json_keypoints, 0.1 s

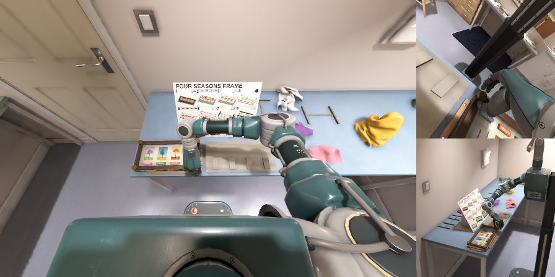R 317 54 832, 1 1 -100, -99 -15 -1, 28, tips 16 26 124, 24 68 125, 7 69 126, -10 40 66, -22 39 60. Base. Head 0 62. Camera 118 -2 1496, 47 0 -88, 0 -100 0
{"arm": {"points": [315.5, 52.6, 951.8, 340.9, 57.4, 832.1, 293.1, 50.4, 831.5], "thumb": [16.5, 25.6, 124.1], "index": [23.7, 68.4, 125.3], "middle": [6.6, 69.3, 125.8], "ring": [-10.0, 40.3, 66.0], "little": [-21.6, 38.7, 59.7]}, "base": [0.0, 0.0, 0.000], "head": [0.001, 1.081]}

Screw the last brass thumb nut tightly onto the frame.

{"arm": {"points": [317.0, 55.3, 950.6, 338.2, 70.2, 830.8, 297.5, 42.3, 830.3], "thumb": [14.9, 24.4, 124.4], "index": [23.8, 68.5, 125.3], "middle": [6.6, 69.3, 124.8], "little": [-21.4, 38.6, 59.8]}, "base": [0.0, -0.1, 0.000]}
